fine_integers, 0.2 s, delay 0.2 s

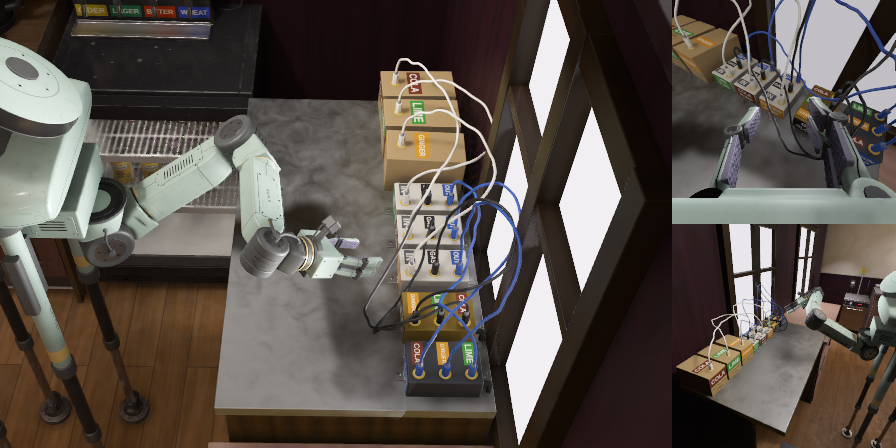R 775 -130 202, 73 43 -53, 52 -85 3, 60. Base. Camera 693 -1164 1433, 2 67 -74, 100 0 3
77469,-13030,20192,-24504,-7125,-13724,5987,0,0,0

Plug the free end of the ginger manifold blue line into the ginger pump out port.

76020,-12897,20269,-24859,-6596,-13716,5986,9,2,4
